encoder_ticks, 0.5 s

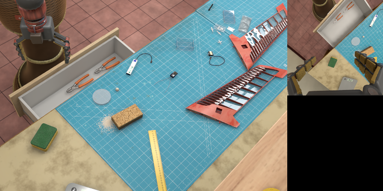R joints -19 21 24 77 0 57 18, 644 208 1181, 0 0 -100, -2 100 0, 132. Torso joints 385. Camera 1383 449 2094, -54 9 -84, 4 100 8
1835,2290,2326,2925,2048,2694,2247,132,385

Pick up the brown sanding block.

1764,2385,2330,2852,2039,2633,2207,132,385
